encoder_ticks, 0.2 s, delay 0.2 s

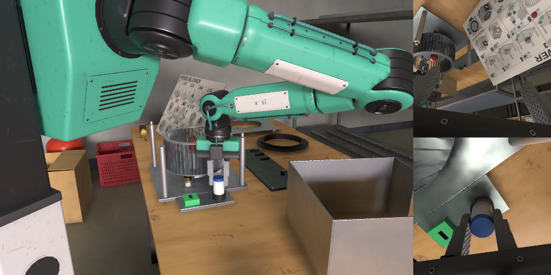R joints 66 47 -105 134 -125 79 67, 333 -166 61, -1 0 -100, 43 -90 0, 28. L joints 71 68 -54 101 113 -82 -60, 575 337 384, 14 -59 -79, 99 1 16, 110. Torso joints 712. Base. Camera -330 -603 439, 78 55 -30, 57 -82 -3
2796,2581,856,3571,626,2952,2807,28,2856,2824,1435,3196,3333,1110,1368,110,712,0,0,2048

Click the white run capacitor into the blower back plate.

2785,2578,847,3555,612,2939,2803,19,2856,2822,1435,3194,3332,1109,1368,110,712,0,0,2048
